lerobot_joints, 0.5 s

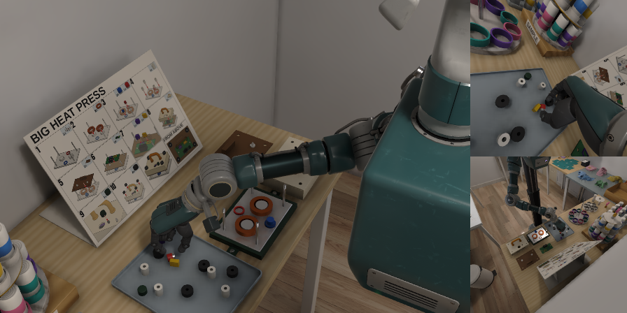R joints 22 33 -45 90 34 -47 5, 525 -91 53, 1 -1 -100, 84 55 1, 13, tips 15 27 124, 15 67 125, 6 43 75, -10 40 66, -21 39 60. Torso joints 843. Base. Camera 27 541 1024, 35 -66 -66, -88 -47 -1
{"j1.pos": 21.5, "j2.pos": 32.8, "j3.pos": -45.3, "j4.pos": 90.0, "j5.pos": 34.3, "j6.pos": -46.9, "j7.pos": 5.1, "grip.pos": 13, "thumb_x.pos": 15.1, "thumb_y.pos": 27.2, "thumb_z.pos": 123.9, "index_x.pos": 15.2, "index_y.pos": 66.8, "index_z.pos": 125.1, "middle_x.pos": 6.3, "middle_y.pos": 43.4, "middle_z.pos": 74.5, "ring_x.pos": -9.9, "ring_y.pos": 40.2, "ring_z.pos": 66.5, "little_x.pos": -21.3, "little_y.pos": 38.9, "little_z.pos": 60.0, "t1.pos": 843.3, "forward.pos": 0.0, "left.pos": 0.0, "turn_left.pos": 0.0}

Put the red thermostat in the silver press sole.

{"j1.pos": 29.1, "j2.pos": 34.7, "j3.pos": -52.8, "j4.pos": 80.4, "j5.pos": 59.1, "j6.pos": -41.8, "j7.pos": -24.6, "grip.pos": 14, "thumb_x.pos": 15.3, "thumb_y.pos": 26.5, "thumb_z.pos": 124.0, "index_x.pos": 14.9, "index_y.pos": 67.3, "index_z.pos": 125.2, "middle_x.pos": 6.2, "middle_y.pos": 43.4, "middle_z.pos": 74.8, "ring_x.pos": -9.9, "ring_y.pos": 40.3, "ring_z.pos": 65.6, "little_x.pos": -21.4, "little_y.pos": 39.0, "little_z.pos": 59.7, "t1.pos": 843.3, "forward.pos": 0.1, "left.pos": -0.1, "turn_left.pos": 0.0}
